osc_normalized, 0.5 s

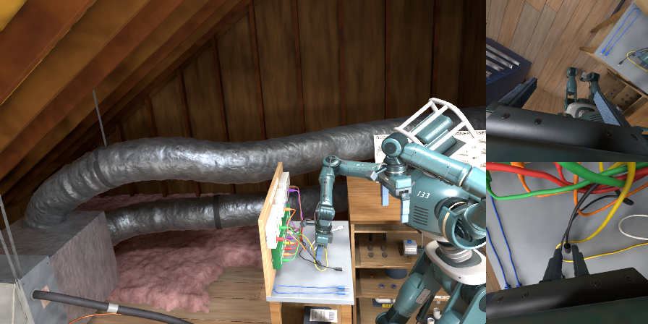R 454 -173 55, 19 -5 -98, -30 -95 -1, 20. L 331 250 448, 0 0 -100, 0 -100 0, 110. Base. Camera 886 1316 1038, -10 -94 -32, -98 14 -11

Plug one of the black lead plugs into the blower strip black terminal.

[0.002, -0.004, -0.124, -0.015, -0.030, -0.128, 0.64, 0.000, 0.000, 0.000, 0.000, 0.000, 0.000, -1.00, 0.000, 0.000, 0.000]
